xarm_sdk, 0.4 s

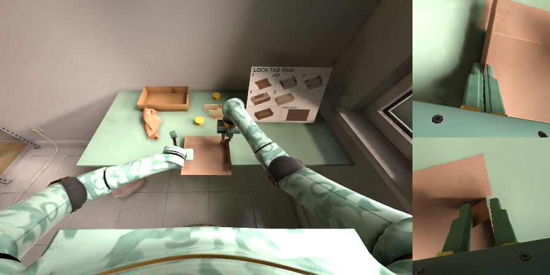R 539 -104 810, 0 1 -100, -1 -100 -1, 23. L 466 110 801, 57 -1 -82, -1 -100 1, 0. Base. Head 0 54. Camera 129 0 1393, 58 0 -81, 0 -100 0
right.set_servo_cartesian([538.9, -104.2, 810.1, -179.3, -0.1, -0.6])
right.set_gripper_position(178)
left.set_servo_cartesian([466.0, 110.0, 800.5, 179.2, -35.0, 0.1])
left.set_gripper_position(0)
base.move(0.0, 0.0, 0.0)
head.move(0.0, 54.3)

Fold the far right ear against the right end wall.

right.set_servo_cartesian([539.1, -104.0, 810.3, -179.2, -0.1, -0.7])
right.set_gripper_position(132)
left.set_servo_cartesian([466.0, 110.0, 800.2, 179.2, -35.0, 0.1])
left.set_gripper_position(1)
